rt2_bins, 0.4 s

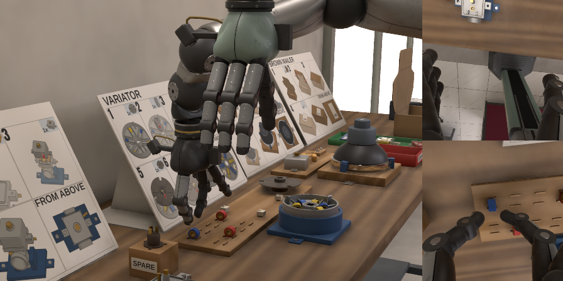R 637 -34 925, 0 -6 -100, -3 -100 6, 19, tips 0 -20 145, 23 103 129, 0 17 147, -23 101 131. L 414 255 1152, 0 0 -100, 0 -100 0, 126, tips 0 76 145, 23 -74 147, 0 -74 147, -23 -74 147. Base. Camera 110 1018 1309, 41 -89 -21, -91 -42 0

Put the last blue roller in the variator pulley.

0 128 127 128 128 128 128 217 128 128 128 128 128 128 128 128 128 128 128 128 128 128 128 128 128 128 0 128 128 128 128 128 128 128 128 128 128 128 128 128 128 128
